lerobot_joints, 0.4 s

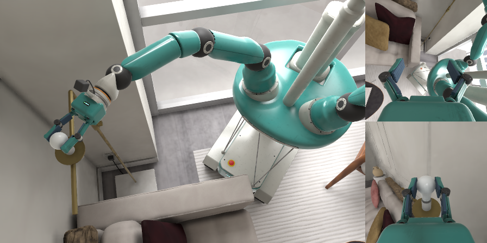R joints 15 36 44 72 20 89, 772 -431 1397, 100 3 8, 3 -100 2, 40. L joints 28 -9 87 36 95 118, 366 289 1335, 36 -72 -60, -67 -64 38, 96. Torso joints 580. Camera 800 -40 2063, -33 -23 -91, -56 83 -1
{"right_j1.pos": 15.4, "right_j2.pos": 35.9, "right_j3.pos": 43.8, "right_j4.pos": 72.0, "right_j5.pos": 19.6, "right_j6.pos": 88.9, "right_grip.pos": 42, "left_j1.pos": 27.9, "left_j2.pos": -9.0, "left_j3.pos": 86.6, "left_j4.pos": 35.9, "left_j5.pos": 94.5, "left_j6.pos": 117.7, "left_grip.pos": 100, "t1.pos": 580.4}

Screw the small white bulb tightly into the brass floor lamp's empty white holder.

{"right_j1.pos": 9.8, "right_j2.pos": 33.4, "right_j3.pos": 50.3, "right_j4.pos": 73.2, "right_j5.pos": 0.5, "right_j6.pos": 86.2, "right_grip.pos": 1, "left_j1.pos": 27.6, "left_j2.pos": -8.9, "left_j3.pos": 86.5, "left_j4.pos": 35.8, "left_j5.pos": 94.4, "left_j6.pos": 117.9, "left_grip.pos": 100, "t1.pos": 580.2}
